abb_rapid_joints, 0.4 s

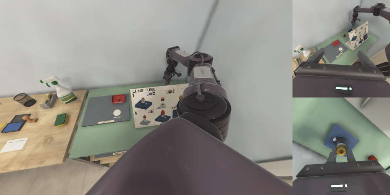R joints 64 74 -80 40 -75 7 60, 379 -691 106, 0 0 -100, 6 100 0, 29. L joints 106 58 -67 99 -70 43 -110, 488 108 564, 12 -81 -57, -99 -9 -7, 110. Torso joints 843. Base. Head -50 51. Camera 104 -61 709, 41 -49 -77, -77 -64 0
T_ROB_R: MoveAbsJ [64.3,73.6,-79.8,40.0,-74.9,6.6,60.2], vmax, fine, tool0;
T_ROB_R: g_MoveTo 29.3;
T_ROB_L: MoveAbsJ [106.3,58.1,-66.8,99.3,-70.4,43.0,-109.5], vmax, fine, tool0;
T_ROB_L: g_MoveTo 110.0;
Set_torso [843.5];
Set_base [0.0,0.0,0.0];
Set_head [-50.1,50.5];

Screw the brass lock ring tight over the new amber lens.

T_ROB_R: MoveAbsJ [59.1,72.6,-69.8,37.9,-77.2,2.0,107.8], vmax, fine, tool0;
T_ROB_R: g_MoveTo 0.0;
T_ROB_L: MoveAbsJ [106.2,58.1,-66.8,99.3,-70.4,43.0,-109.6], vmax, fine, tool0;
Set_base [0.0,0.2,0.0];
